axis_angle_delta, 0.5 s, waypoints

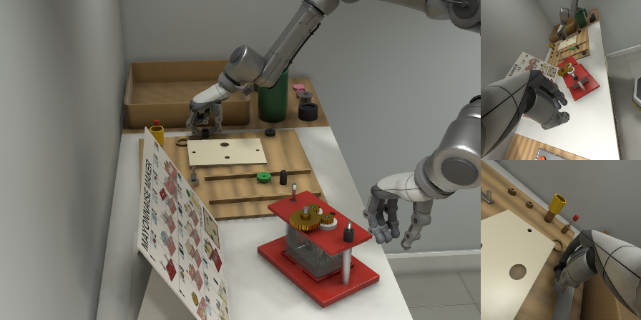R 498 -755 20, 3 -2 -100, 90 -43 3, 5, tips 17 36 122, 19 66 123, 7 47 73, -11 44 64. L 653 115 248, 0 1 -100, -6 100 1, 14, tips 16 -35 134, 25 -66 135, 6 -66 135, -11 -66 131. Base. Camera 1401 765 925, -49 -72 -49, -83 56 0

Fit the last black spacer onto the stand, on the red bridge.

right position: 0.4 2.2 3.4; rotation: 0.06 0.06 1.00 1.0; gripper: 0.0; thumb: 0.1 0.8 -0.2; index: 0.1 -0.9 -0.4; middle: 0.0 0.0 -0.4; ring: 0.0 0.2 -0.3
left position: 0.0 0.0 0.0; gripper: 1.4; thumb: 0.0 0.0 0.0; index: 0.0 0.0 0.0; middle: 0.0 0.0 0.0; ring: 0.0 0.0 0.0
base: 0.0 0.0 0.0
